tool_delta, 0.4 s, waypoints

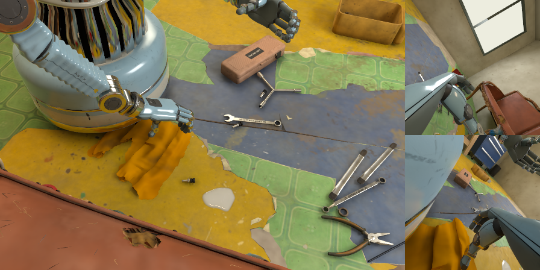R -97 759 627, -9 99 -12, 88 14 45, 80, tips 16 41 127, 25 137 127, 6 138 127, -11 138 122, -28 141 106. L 164 457 738, -43 -17 -89, -90 -4 44, 108, tips 16 -23 126, 25 -155 127, 7 -155 127, -11 -156 122, -28 -156 103. Camera 836, 1 78 62, 100 -1 0

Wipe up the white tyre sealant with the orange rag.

R506504534500500500499t500500500i500499500m500499500r500500500l500499500 L500500500
